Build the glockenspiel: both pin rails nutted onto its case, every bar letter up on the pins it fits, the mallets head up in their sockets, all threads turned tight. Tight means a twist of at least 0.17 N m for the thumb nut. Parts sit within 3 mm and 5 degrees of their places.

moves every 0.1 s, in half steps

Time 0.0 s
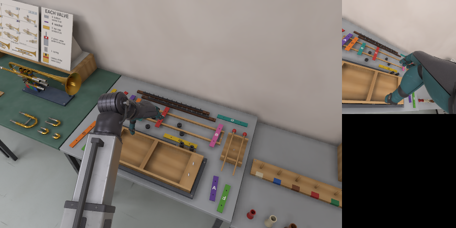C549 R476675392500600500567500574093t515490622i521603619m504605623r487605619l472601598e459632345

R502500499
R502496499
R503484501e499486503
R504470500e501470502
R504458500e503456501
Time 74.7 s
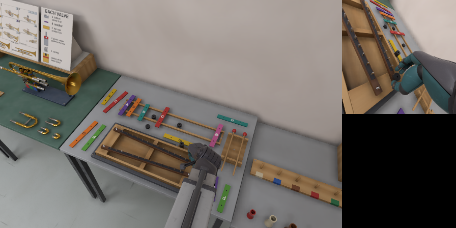C549 R526730383501600499483501598028t515526622i523569623m506569623r491532578l482532570e528672335

R505498502500378504500
R504498500499378503500
R505498502499380503500
R504500500497380504500
R504502503497378504500
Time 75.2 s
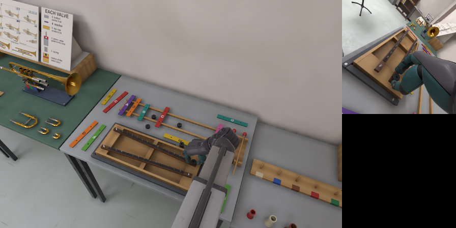C549 R526729383501600501402501521028t515526622i523569623m506569623r491532578l482532570e544673358

R504502503496378502500
R504506503496380502500
R503510501496390502500
R503508501496432502500
hold
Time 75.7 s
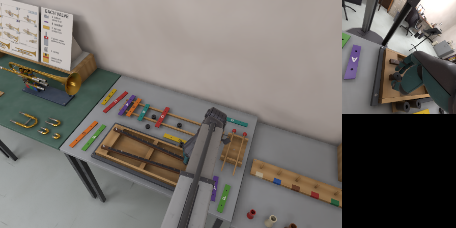C549 R526731383500600501426500433028t515526622i523569623m506569623r491532578l482532570e538676381

hold
R502500499500500500500t500501500i500501500
Rt500504500i500498500m500497500
Rt500505500i500497500m500496500
Rt500505500m500496500
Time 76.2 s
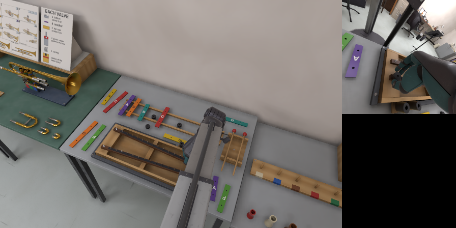C549 R526731383500600500427500432022t515529622i523567623m506566623r491532578l482532570e538676381

Rt499500500i500497500m500496500
Ri500497500
Ri500497500m500501500
Rt500506498i500500499m500498499
Rt501511496i500498499m500496498r500499496l501499497
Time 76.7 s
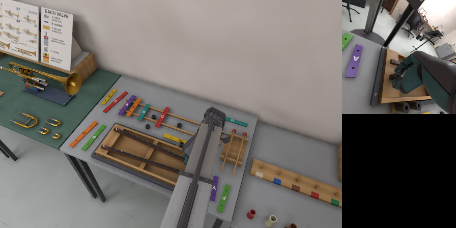C549 R526731383500600500427500432020t515529622i523565622m506564623r491532578l482532570e538676381

Rt501511497l501499496
Rm500496499r500499496l502499496
R501498497500528500500t501511497i499496499m500495498r500499496l502500496
R501498497500572500500t501513496i499495499m499494498r500499496l501500496
R501498497500604500500t502514495i499494499m499493497r500499496l501499496
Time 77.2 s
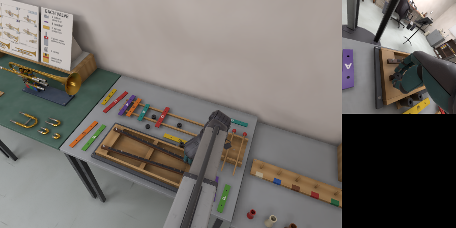C549 R526731383500600500409500459018t515531622i523564622m506563622r492530572l483531563e541676377

R501498497500614500500t502517494i499494499m499492497r500499496l500499496
R499498498502616499500t503518494i499493499m500491497r500499496l500500496
R499498498503616501500t503519493i499493498r500499496
R499498498503616501500r500499496l500500498
R499498498503616501500r500500496
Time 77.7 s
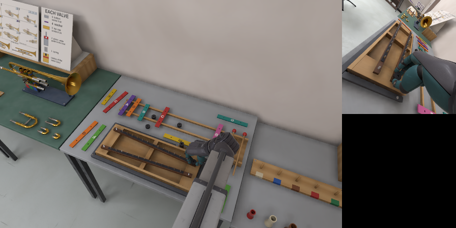C549 R526731383500600499418501558017t515531622i523563622m506562622r492529567l483531558e543675351

R499498498502616499500r500500496
R499498498502614499500
R499498498504610498500
R499498498504598498500
R497498499502590499500
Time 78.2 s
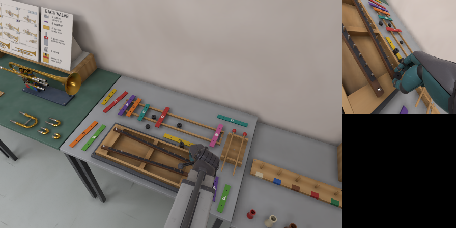C549 R526732383500600499500501600017t514532621i524563622m506564623r492529565l483531557e525673333

R498498501502586499500
R498498501501584497500
R498498501501586497500t503517494m500489496
R499498503501592497500
R501496502501600497500
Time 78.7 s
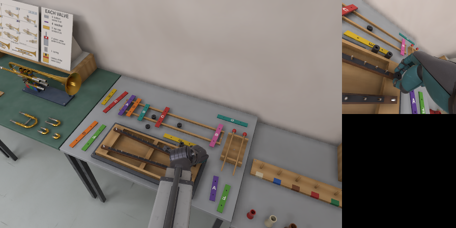C549 R526732383499600500571501570017t514532621i524564622m507564623r492529565l483531557e508673336

R502496504501610497500
R502498504499614498500
R502496504499614498500
R504496503499616498500
R504498503499616498500
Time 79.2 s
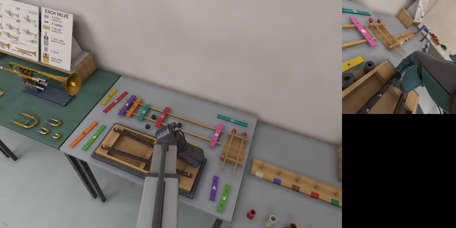C549 R526732383500600501597500476017t515532622i524564622m507564623r492529565l483531557e497675359

R504498503500616500500
R503498501498616501500
R504498500498614501500
R504498500498614501500
R504496500498608501500
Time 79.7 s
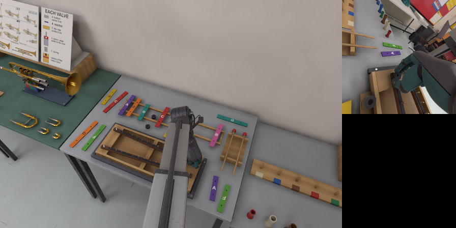C549 R526732383501600501529501404017t515532622i524564622m507563623r492529565l483531557e509676383

R504496500498570501500
R504498500499526503500
R502498499
hold
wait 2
R504496498t503516494m499489495
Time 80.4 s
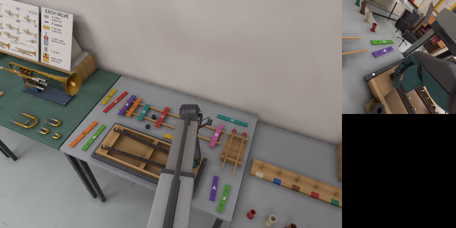C549 R526731383500600500509500400017t515532622i524564622m507563623r492529565l483531557e517676386

hold
hold
Rt501513496i499495499m500492497
R504496498500498500500t500504499i500498500m500498499r500500499
R502492499500486500500t499500500i500501500m500501500r500500499
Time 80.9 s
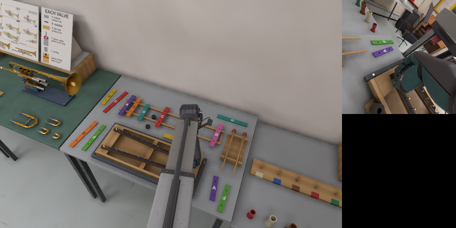C549 R526731383500600500510500400018t516531622i524564622m506563623r492529565l483531557e517676386

R502490499500466500500t500500499r499500500
R502488499500430500500t500500499i500501500m500501500r499500500
R500490500500398500500t500500499i500502500m500501500r500500499
R500494500502384499500t500498500i500503500m500502500r500500499
R500498500502378499500i500502500
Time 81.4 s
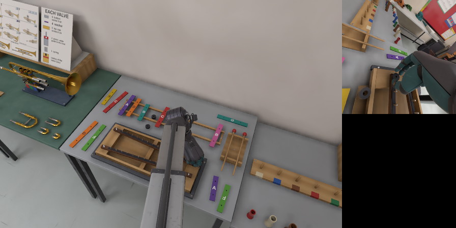C549 R526729383499600500562501421021t516530621i524566622m506565623r492529565l483531557e503673376

R500498500502378499500t500497500i500502500m500503499r500501506l500500506
R497498499502380499500m500502499l500500505
R497500499502380499500m500501500l500501509
R499500498502380499500i500500501r500501503l500501505
R501500497502378499500i500500501r500501503
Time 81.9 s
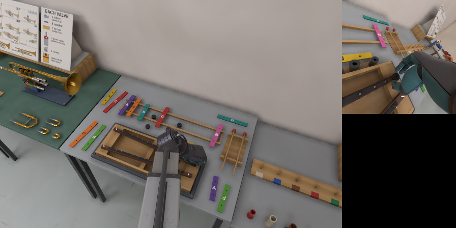C549 R526729383499600499598501519027t515526622i524568622m506569623r492530572l482531564e500672348

R501500497503382501500r499501503l500501502
R501500497503394501500r499501503l500501502
R502498499503406501500r500501503l500501502
R504498498504414503500i500501500l500501502
R504498500502416504500r500500502l500500504
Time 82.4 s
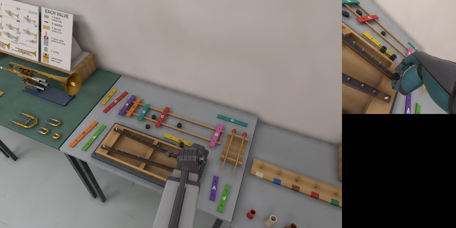C549 R525729383501600499533501594027t515526621i524568623m506568623r492531577l482532568e514671333

R504498500502418504500l500500503
R504500500502412504500
R504500500502398504500
R504500503502384504500
R504498503502380504500
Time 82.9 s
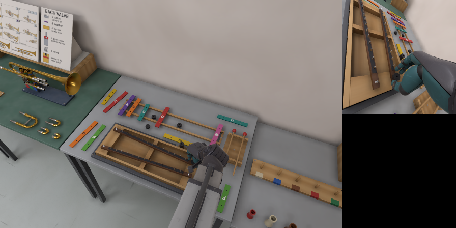C549 R526729382501600500450501586027t515526621i524569623m506568623r491531578l482532570e533672338

R505498502500378504500
R505498502497380504500
R505500502497378504500
R503502501497378504500
R503504501496378502500
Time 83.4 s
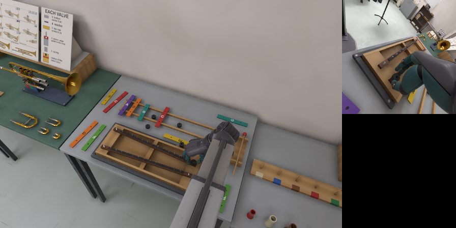C549 R526729383501600501400501494027t515526621i524569623m506568623r491531578l482532570e545674365

R504508503498380501500
R504510503498396501500
R503506501496442502500
R502502499496482500500
hold
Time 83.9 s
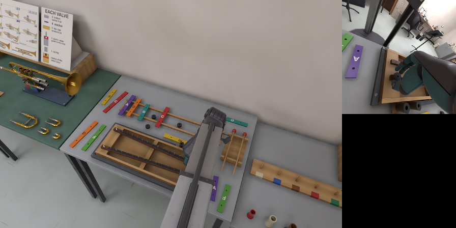C549 R526731383500600501427500432027t515526621i524569623m506568623r491531578l482532570e538676381

hold
R501500502500500500500
Ri500497500m500499500
Rt500503501i500493500m500496500
R502498499t500504500m500495500
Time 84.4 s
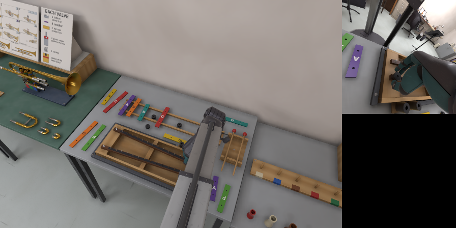C549 R526731383500600500427500432025t516527622i524566623m506567623r491531578l482532570e537676381

Rm500496500
Rm500499500
Rt500508497i499495499m500497498r500499497l501500499
R502500499500502500500t501513495i499493498m500494497r500499496l501499496
R502500499500536500500t501514495i499492498r500499496l502499496
R501500497500580500500t501513496m500494498r500499496l502499496
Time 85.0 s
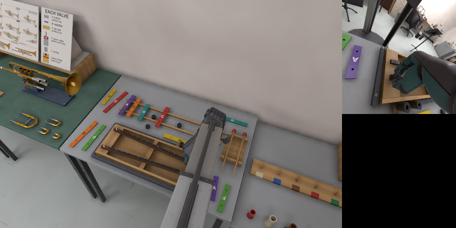C549 R526731383500600500425500434017t516530621i524562623m506564622r491530576l482531567e539676380

R501498497503608501500t501514496m500493498r500499496l502500496
R501498497503614501500t502516495i498492498m500492497r500499496l501499496
R501498497503616501500t503518494i498491498m499491497r500499496l501499496
R499498498500614500500r500499496l500500497
R499498498502614499500t504518494r500499496l500500498
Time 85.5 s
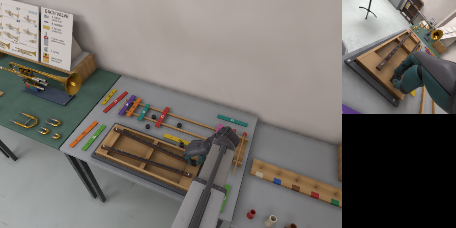C549 R526731383500600500403500525017t514531621i523561623m506564622r492529571l484530561e544675355

R502500499502614499500t504517494i499493498m500492497r500499496l500500498
R502498499502616499500t504515495i499494498m500494497r500500496l500501498
R501498497504614498500t504513496i499494499r500500496
R501498497504606498500t503514495i499493498m500493497
R501498497502596499500t504516494i499491497m500491496r500500497
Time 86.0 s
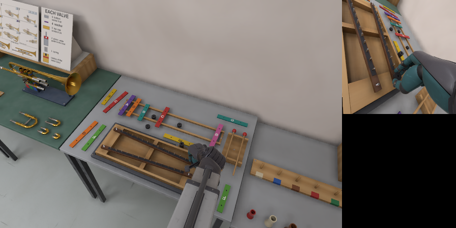C549 R526731383500600499479501598017t515532621i524562623m506565622r492528566l483531557e528673334

R499498498501588497500i498490497m500490496
R499498498501584497500i498489497m500489496
R498498501501582497500r500501498
R499498503501586497500
R501498502501594497500
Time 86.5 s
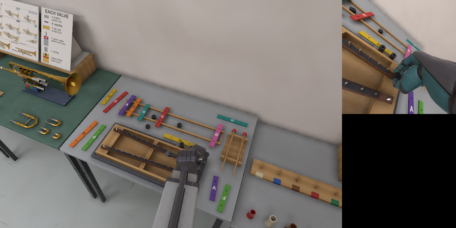C549 R526731383499600499554501584016t515532621i524562623m506565623r492529565l483531557e510673334

R501498502501604497500
R501496502501610497500
R504496503499612498500
R504498503499614498500
R504498503497616499500
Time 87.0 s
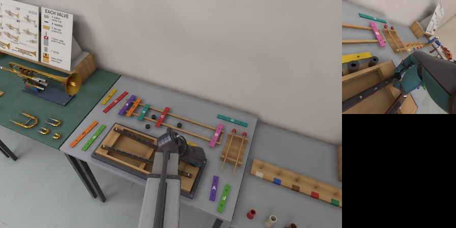C549 R526732383499600501600501503016t515531621i524561622m506564623r492529564l483531557e498674354

R501496502497616499500
R503496501497614499500
R503498501497616499500
R503498501498614501500
R503498501498614501500
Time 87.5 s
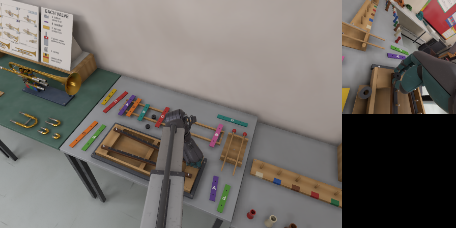C549 R526732383501600501553501415016t516531621i524562623m506564623r492529564l483531557e506676379

R503496501498602501500
R503496501497560504500
hold
hold
Rt503515495i498491498m500491497
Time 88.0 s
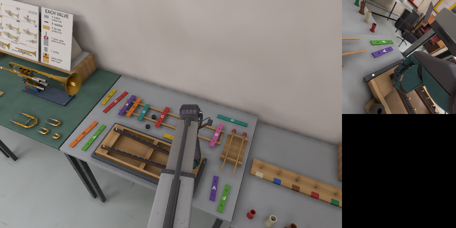C549 R526731383500600500509500400016t516531621i524562623m506564623r492529564l483531557e517676386

R501496502500496500500t501507498i499496499m500496498r500500499
R501494502500484500500t500499500i500500499m500500499r500500499l501500500
R503492501502466499500i500500499m500501500r499500500l499500500
R502488499502430499500t500499500i500500499r499500500l499500500
R500488500500398500500t500499500i500500501r500500499l500500501
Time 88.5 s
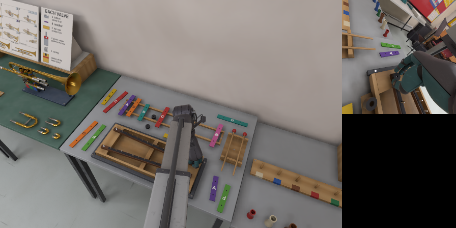C549 R526730383500600501535501406020t516530621i525564622m506566623r492529565l482531556e511674383

R500492500500382500500t500498500i500502501m500501500r501500500l501500500
R500498500499378498500i500502500m500502500
R499500498501380497500i500502500r500500503l500500502
R499498498502380499500t499498500i500503500m500502500r499501505l500500508
R499498498502378499500i499503500r499501505l500499508
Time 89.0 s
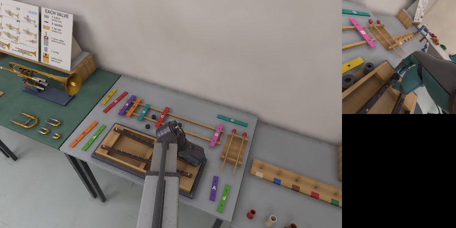C549 R526729383499600500599501486024t516528621i525567623m506568623r492529567l483531559e498673359

R501500497502378499500l500500505
R501500497502378499500r500501503l500500505
R501498497503382501500r500501503l500500505
R501500497503392501500r500501503
R504498498503408501500r499501503l500501502
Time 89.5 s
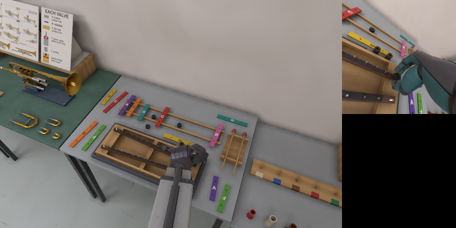C549 R525730383500600499555501584027t515526621i524569623m506569623r492531575l482530568e508672336

R504498498503414501500r499501503l500501502
R505500497501414502500
R506500499501416502500l501501502
R505500502502412504500r500500501
R503500501502398504500l500501502
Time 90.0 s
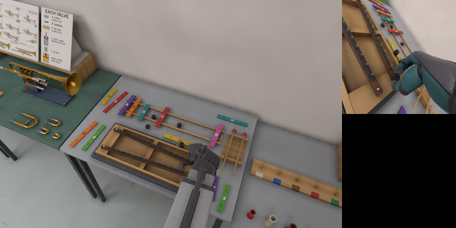C549 R526730383501600499488501599027t515526621i524569623m506569623r491532578l482531569e525672333

R504498500502384504500
R504498500500378504500
R504500500499378503500
R505498502499378503500
R505500502497380504500
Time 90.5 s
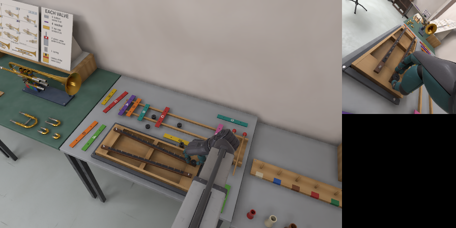C549 R526729383501600501404501527027t515526621i524569623m506569623r491532579l481532571e543673353

R505502502497380504500
R504504500496380502500
R503508501498380501500
R503510501496398502500
R503506501496442500500
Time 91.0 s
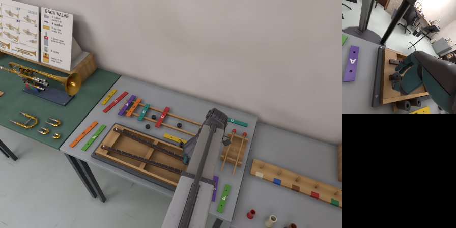C549 R526731383500600501424500435027t515526621i524569623m506569623r491532579l481532571e539675379

R503502501497480499500
hold
hold
Rt500502501i500498500m500497500
Rt500504501i500495500m500495500
Rt500504500m500495500
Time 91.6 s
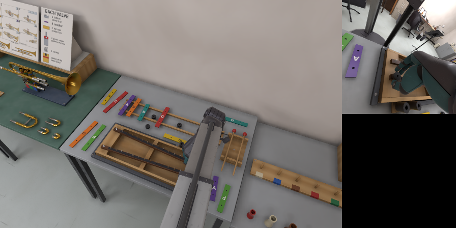C549 R526731383500600500427500432023t515528622i524566623m506566623r491532579l481532571e537676381

Rt500502500i500499500m500499500
Rt500508497i500497499m500496498r500499498l501500499
Rt501516495i499493498m500493497r500499496l502499496
Rt502520493i499490498m499490496
Rr500499496l502499496
R501498497500518500500r500499496l502500496
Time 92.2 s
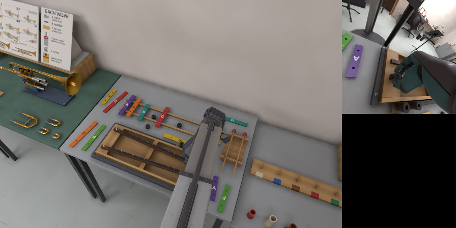C549 R526731383500600500427500432016t515531622i524563623m506563622r491531575l483531566e537676381

R501498497500560500500r500499496l501500496
R501500497500596500500t502517493m500492497r500499496l501499496
R501498497501612502500t502516494i498493498m500493497r500499496l501499496
R501498497503614501500i498494498r500499496
R499498498503616501500t502515495m500494498r500499496
